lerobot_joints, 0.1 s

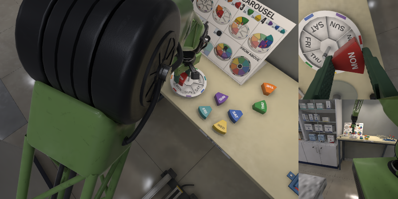R joints -5 43 94 0 43 119, 907 77 891, 0 0 -100, -92 39 0, 47. Torso joints 580. Base. Camera 469 -68 1596, 36 26 -90, 53 -84 -3
{"j1.pos": -5.3, "j2.pos": 42.6, "j3.pos": 94.1, "j4.pos": -0.3, "j5.pos": 43.1, "j6.pos": 118.5, "grip.pos": 45, "t1.pos": 579.8, "forward.pos": 0.0, "left.pos": 0.0, "turn_left.pos": 0.0}

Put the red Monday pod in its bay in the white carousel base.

{"j1.pos": -5.2, "j2.pos": 42.7, "j3.pos": 94.1, "j4.pos": 0.4, "j5.pos": 43.2, "j6.pos": 117.9, "grip.pos": 40, "t1.pos": 579.8, "forward.pos": 0.2, "left.pos": -0.1, "turn_left.pos": 0.0}
